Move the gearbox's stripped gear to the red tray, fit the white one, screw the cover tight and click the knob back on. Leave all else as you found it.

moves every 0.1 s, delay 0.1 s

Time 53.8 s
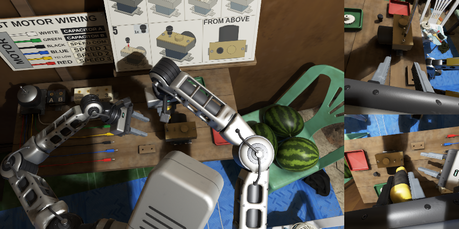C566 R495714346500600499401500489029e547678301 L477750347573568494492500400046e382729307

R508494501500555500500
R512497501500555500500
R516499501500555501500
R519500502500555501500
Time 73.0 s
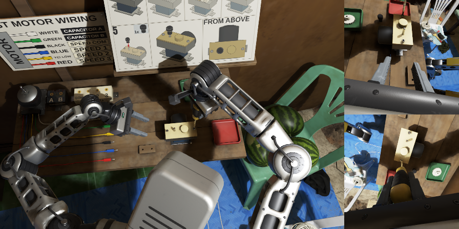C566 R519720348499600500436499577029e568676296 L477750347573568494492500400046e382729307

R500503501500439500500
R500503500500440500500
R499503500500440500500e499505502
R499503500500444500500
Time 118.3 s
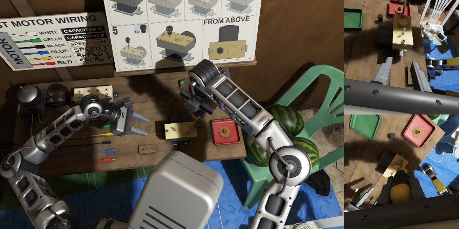C566 R519718348500600501586500449029e565668292 L477750347573568494491500400040e381729307

R500500500500440500500
R501500500500440500500
R501500500500441500500
R500500501500441500500
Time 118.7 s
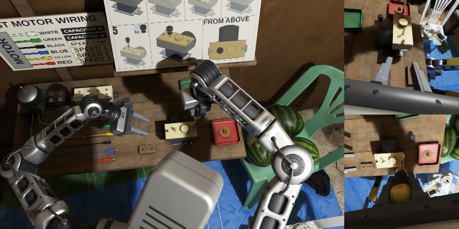C566 R519718348499600501593500536029e567672294 L477750347573568494491500400040e381729307

R499500501500441500500e500506503
R500500501500441500500
R500500500500441500500
R500500500500440500500
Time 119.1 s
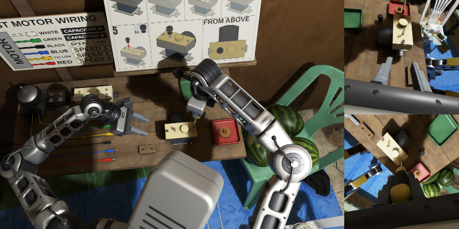C566 R519718348499600500531500595029e568676295 L477750347573568494491500400040e382729307

R499500500500440500500
R499499501500441500500
R499500500500441500500
R499500500500441500500e499503501
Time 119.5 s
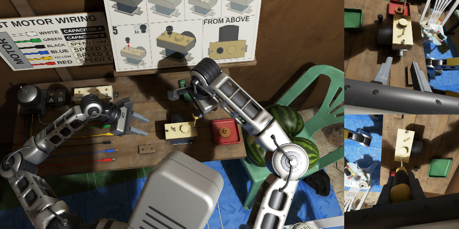C566 R519718349499600499445500583029e567680297 L477750347573568494491500400040e381729307

R500500500500440500500
R500499500500440500500
R499500500500441500500
R499501500500445500500
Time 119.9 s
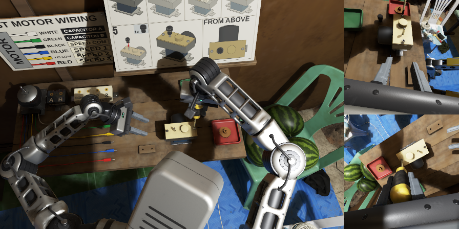C566 R519718348500600498400500508029e567682298 L477750347573568494491500400040e381729307

R500504500500465500500
R500507500500492500500
R500505500500523500500
R500504500500547500500
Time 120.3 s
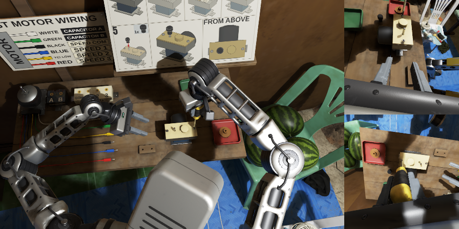C566 R519719348501600499409500459029e567684299 L477750347573568494491500400040e381729307

R500503500500558500500e502495497
R501503500500560500500
R501503500500560500500
R501503500500561500500
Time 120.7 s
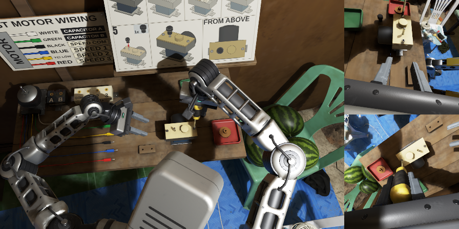C566 R519720348500600499406500535029e567682298 L477750347573568494491500400040e382729307

R501503500500561500500
R501503500500560500500e502492496
R501503500500560500500
R500503500500560500500
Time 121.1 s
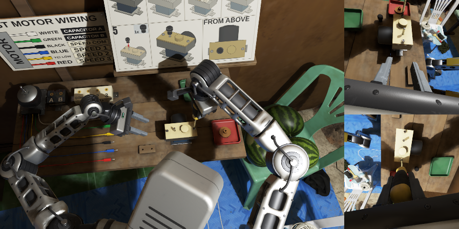C566 R519720348499600500469500595029e568679296 L477750347573568494491500400040e381729307

R500503500500560500500
R500503500500561500500
R500503500500561500500
R500503500500560500500e499490496
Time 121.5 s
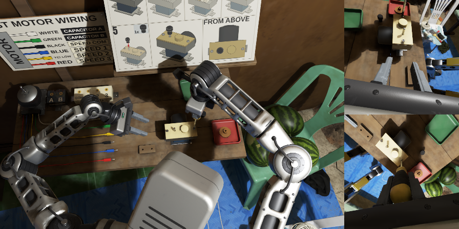C566 R519720348499600501555500584029e568676295 L477750347573568494491500400040e381729307

R500503500500560500500
R499503499500560500500
R499503500500560500500
R499503500500561500500
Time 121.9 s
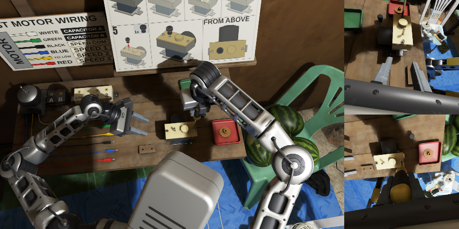C566 R519720348500600502600500509029e567672294 L477750347573568494491500400040e381728307

R499503500500561500500e494489496
R499503500500560500500
R499503501500560500500
R500503501500556500500
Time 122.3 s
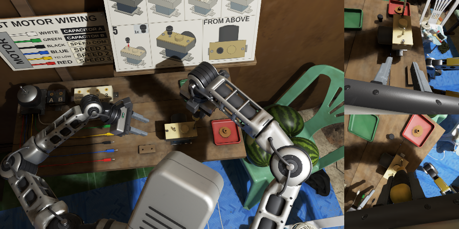C566 R519720348501600501569500428029e565668292 L477750347573568494491500400040e381728307

R500503500500536500500
hold
hold
hold
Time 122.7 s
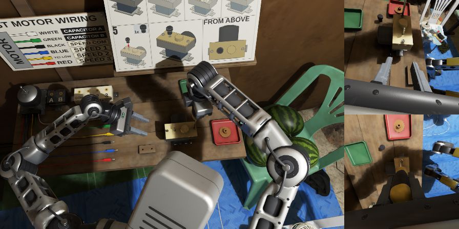C566 R519720348502600501523500403029e563665291 L477750347573568494491500400040e381728307

R500499500
R500495500500497500500
R500494500500476500500
R501497500500453500500
R501500500500443500500e507508502
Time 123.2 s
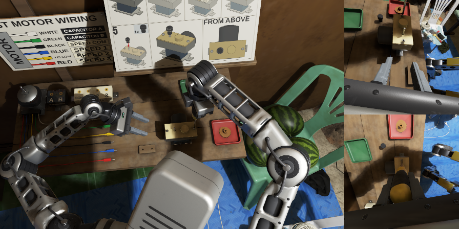C566 R519718348502600501537500407029e563666291 L477750347573568494491500400040e381728307

R501500500500441500500
R501500500500441500500
R501500500500441500500
R501500500500441500500
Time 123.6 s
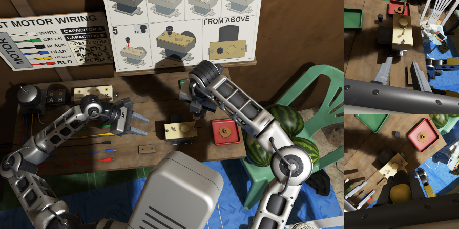C566 R519718348500600502595500469029e566670293 L477750347573568494491500400040e381729307

R500500500500440500500
R500500501500440500500e501507503
R500500501500441500500
R500499501500441500500
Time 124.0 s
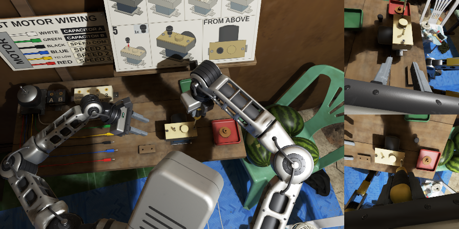C566 R520718348499600501583500556029e568674294 L477750347573568494491500400040e381729307

R500500501500441500500
R500500501500441500500
R499500500500440500500
R499500500500440500500
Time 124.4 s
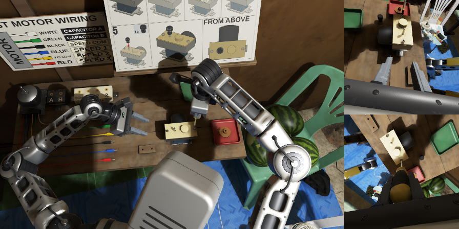C566 R520718348498600500509500600029e568678296 L477750347573568494491500400040e381729307

R499500500500441500500e497504503
R499500501500441500500
R499500500500440500500
R500500500500440500500
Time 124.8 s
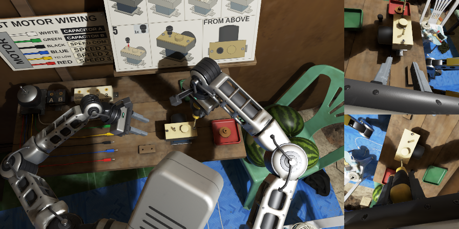C566 R519718349499600499427500569029e567680297 L477750347573568494491500400040e381729307

R500500500500441500500
R499500499500441500500
R499501499500445500500
R499504499500465499500
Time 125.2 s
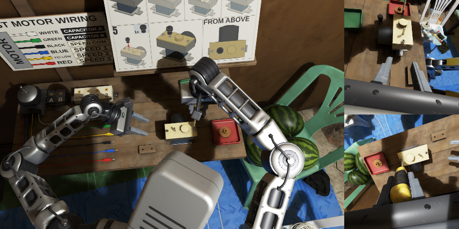C566 R519718349500600498401500486029e566683299 L477750347573568494491500400040e382729307

R500506500500492499500
R500505501500523500500e501497499
R501504501500547500500
R501503501500558500500
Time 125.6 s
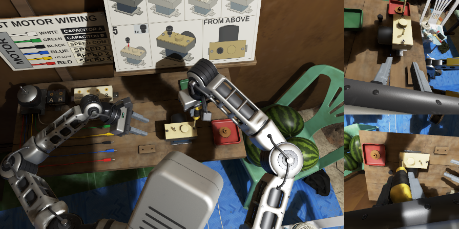C566 R519719348501600499404501471029e566683299 L477750347573568494491500400040e381729307

R501503500500560500500
R501503500500560500500
R501503500500560500500
R501503500500560500500
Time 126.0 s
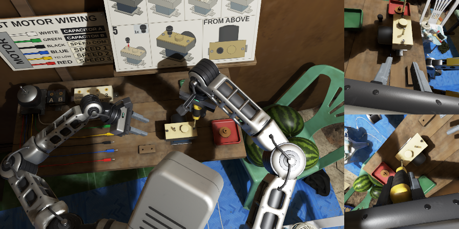C566 R519720349500600499416500555029e567682298 L477750347573568494491500400040e382729307

R501503500500560500500e504493495
R501503500500560501500
R501503500500560500500
R500503500500560500500
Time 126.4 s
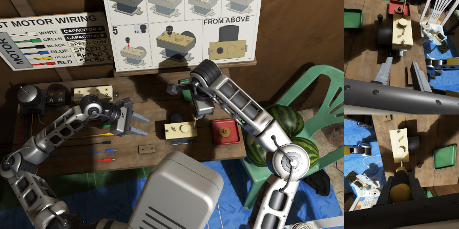C566 R519720348498600500491500600029e568679296 L477750347573568494491500400040e382729307

R500503499500560500500
R500503499500560500500e501491495
R500503500500560500500
R500503500500560500500
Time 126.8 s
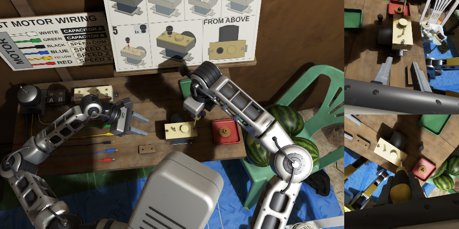C566 R520720348499600501572500569029e568676295 L477750347573568494491500400040e382729307

R500503500500561500500
R500503500500561500500
R499503500500560500500e495489496
R499503500500560500500
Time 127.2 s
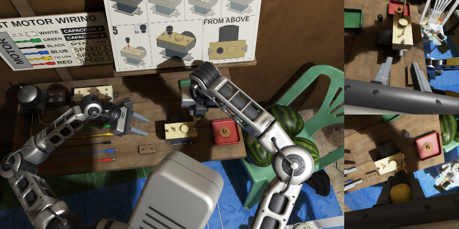C566 R519720348500600502599500486029e567672293 L477750347573568494491500400040e382729307

R499503500500560500500
R499503500500560500500
R499503501500556500500
R500503501499535500500
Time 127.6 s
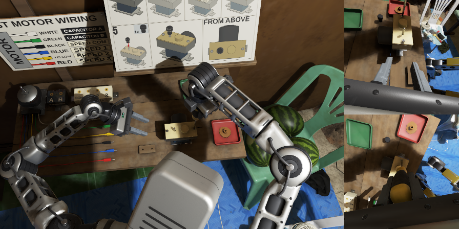C566 R519720348501600502551501414029e565667292 L477750347573568494491500400040e382729307

R500503501500513500500
hold
hold
R500499500
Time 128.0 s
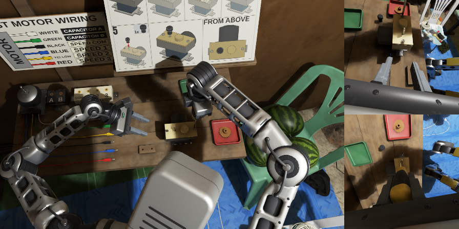C566 R519720348502600501522500402029e563666292 L477750347573568494491500400040e382729307

R500495500500496500500
R501494500500475500500
R501497500500453500500e505504501
R501500500500443500500
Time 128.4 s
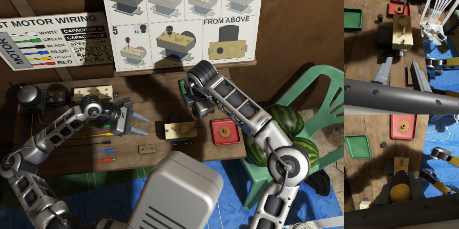C566 R519718348502600501547500411029e564666292 L477750347573568494491500400040e382729307

R501500500500441500500
R501500500500441500500
R501500500500441500500
R501500500500440500500
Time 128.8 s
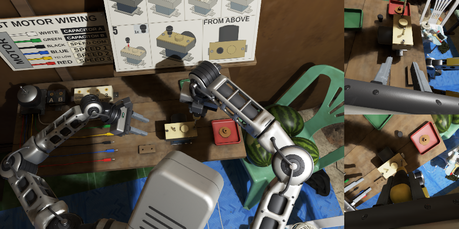C566 R519718348500600502598500480029e567670293 L477750347573568494491500400040e381728307

R500500501500440500500
R500500501500441500500
R500500501500441500500e500506503
R500500501500441500500
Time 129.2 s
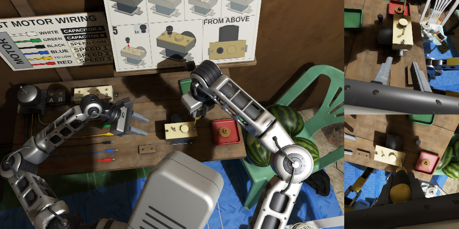C566 R520718348499600501576500564029e568675295 L477750347573568494491500400040e381728307

R500499501500441500500
R499500501500440500500
R499500500500440500500
R499500500500441500500
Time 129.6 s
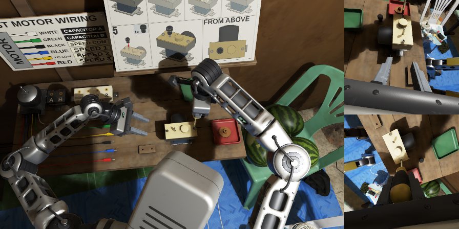C566 R519718349498600500497500600029e568678296 L477750347573568494491500400040e381729307

R500500500500441500500
R499500500500440500500
R499500500500441500500e497502502
R499500500500441500500
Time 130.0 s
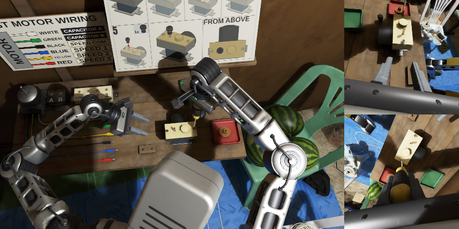C566 R519718349499600498420500560029e567681298 L477750347573568494491500400040e381729307

R499499500500441500500e497495499
R499500500500440500500
R499500499500444500500
R500504499500465500500
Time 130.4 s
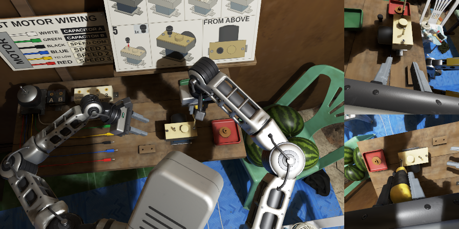C566 R519718349500600498403500475029e566681298 L477750347573568494491500400040e382729307

R500507500500492500500
R501505501500523500500
R500504500500547500500e501495498
R500504501500558500500
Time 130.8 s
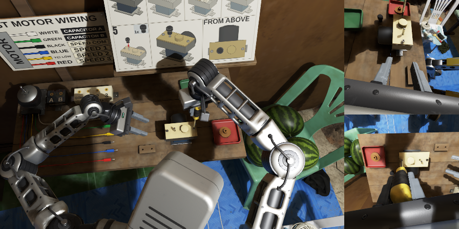C566 R519720348501600498402500480029e566682298 L477750347573568494491500400040e382729307

R501503501500560500500
R501503501500561500500
R501503500500561500500
R501503500500560500500
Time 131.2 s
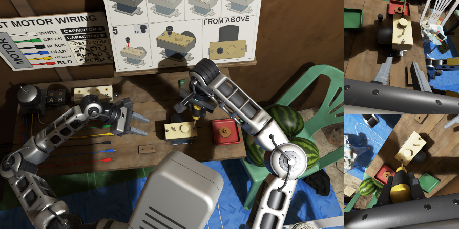C566 R519720349499600498423501564029e567680297 L477750347573568494491500400040e382729307

R501503500500560500500e503492495
R501503500500560500500
R501503499500560500500
R501503499500560500500
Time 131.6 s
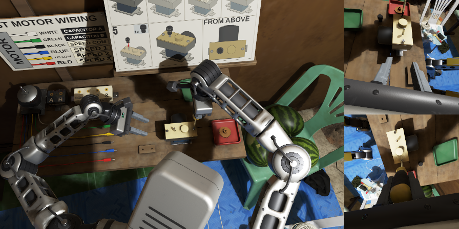C566 R519720348498600500502500600029e567676295 L477750347573568494491500400040e382729307

R500503499500560500500
R500503500500561500500e498489495
R500503500500561500500
R500503500500560500500
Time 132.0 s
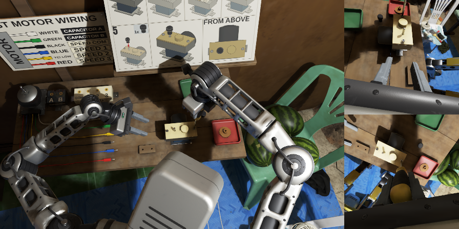C566 R520720348499600501580500560029e568673293 L477750347573568494491500400040e382729307

R499503500500560500500
R499503500500560500500
R499503500500560500500
R499503500500560500500
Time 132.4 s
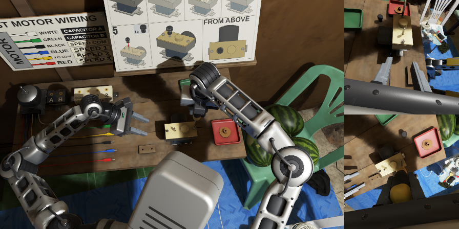C566 R519720348500600502597500476029e566669292 L477750347573568494491500400040e382729307

R499503500500560500500
R499503500500560500500
R499503501500556500500
R500503501500536500500
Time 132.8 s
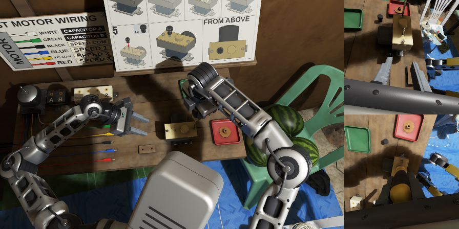C566 R519720348501600501542501409029e563665290 L477750347573568494491500400040e382729307

hold
R500503500
R500503500500501500500
hold
hold
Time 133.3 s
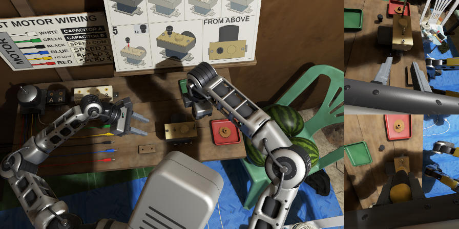C566 R519720348502600501522501403029e562663290 L477750347573568494491500400040e382729307

R500499500
R500495500500496500500
R501494500500475500500
R501497500500453500500
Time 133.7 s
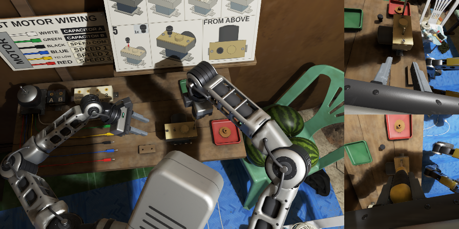C566 R519719348502600501529501404029e562663290 L477750347573568494491500400040e381729307

R501500500500443500500
R501500500500441500500
R501500500500441500500e506509504
R500500500500441500500
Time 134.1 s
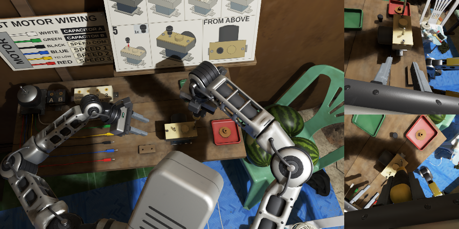C566 R519718348500600502591500459029e565667291 L477750347573568494491500400040e381729307

R500500501500440500500
R501500501500440500500
R501500501500441500500
R500500501500441500500e501507503
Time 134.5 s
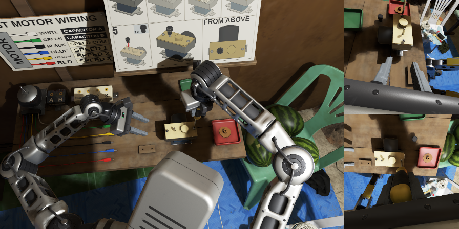C566 R520719348499600501589500546029e567672293 L477750347573568494491500400040e381729307

R500500501500441500500
R499500500500440500500
R499500501500440500500
R499500501500441500500
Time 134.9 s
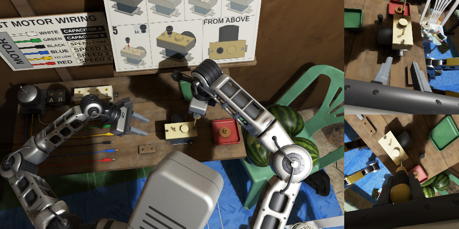C566 R520719348498600500519500598029e568676295 L477750347573568494491500400040e381729307

R499499501500441500500
R499500500500441500500
R499500500500441500500e498503502
R499500500500440500500
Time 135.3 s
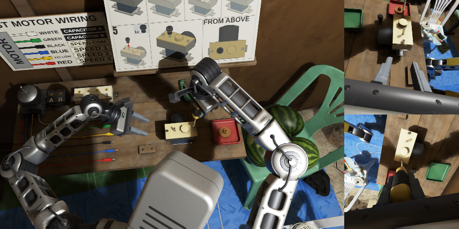C566 R519719349499600498436500577029e567679297 L477750347573568494491500400040e381729307

R499499500500440500500
R499500499500441500500
R500500499500441500500
R500501499500444500500
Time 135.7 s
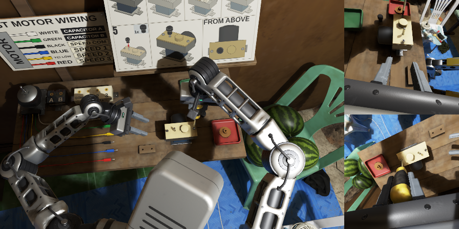C566 R519719349500600498400500497029e566681298 L477750347573568494491500400040e382729307

R499504500500465500500
R499507500500492500500
R500505500500523499500
R500504501500547500500
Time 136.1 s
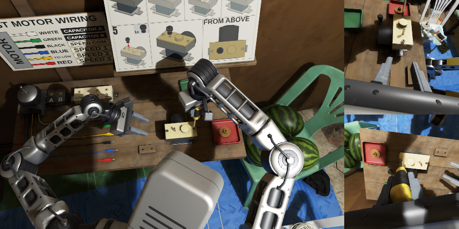C566 R519720348501600499407501463029e566683299 L477750347573568494491500400040e382729307

R501504501500558500500e502495497
R501503501500560500500e503492495
R501503500500561500500
R501503500500561500500
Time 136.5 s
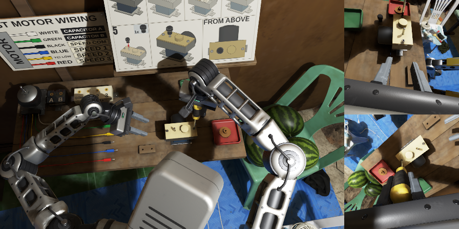C566 R519720349500600498411501545029e566681298 L477750347573568494491500400040e382729307

R501503500500560501500
R501503500500560501500
R501503500500560500500
R501503500500560500500
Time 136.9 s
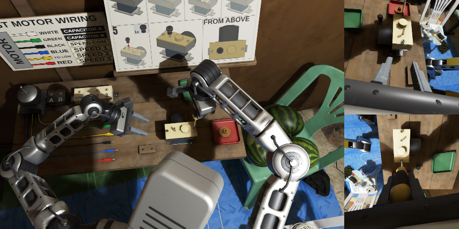C566 R519720348498600499479500598029e568679296 L477750347573568494491500400040e382729307

R501503500500561500500
R501503499500561500500e501490495
R500503499500560500500
R500503499500560500500
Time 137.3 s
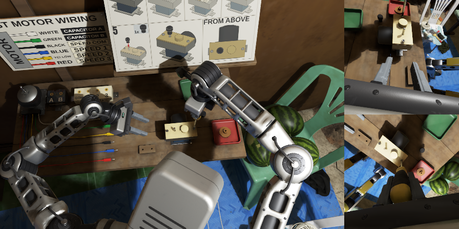C566 R520720348498600501564500577029e568675295 L477750347573568494491500400040e381729307

R500503500500560500500
R500503500500561500500
R499503500500561500500e495488495
R499503500500560500500
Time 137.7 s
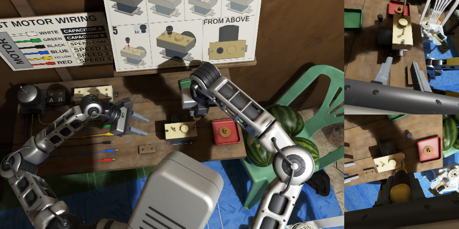C566 R520720348499600502600501498029e567672293 L477750347573568494491500400040e381729307

R499503500500560500500
R499503500500560500500
R499503500500560500500
R499503500500556500500
